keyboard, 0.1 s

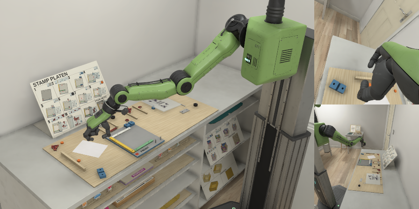R -237 890 1276, -1 100 2, -93 0 -37, 20, tips 17 22 106, 17 71 108, 6 43 74, -10 40 66. Base. Camera 1067, 1 49 87, 100 -2 0

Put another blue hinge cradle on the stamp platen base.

> f12 x1
